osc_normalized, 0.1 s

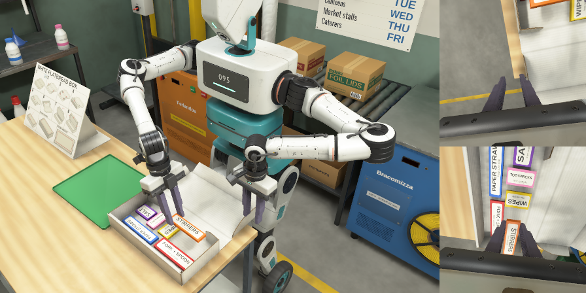R 495 105 919, 0 25 -97, -100 -1 -1, 34. L 332 282 921, 0 0 -100, -2 -100 0, 35. Base. Camera 988 764 1784, -59 -55 -59, -68 74 -2

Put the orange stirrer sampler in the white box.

[0.000, 0.009, -0.097, 0.000, 0.000, 0.000, 0.60, 0.000, 0.000, 0.000, 0.000, 0.000, 0.000, 0.45, 0.000, 0.000, 0.000]
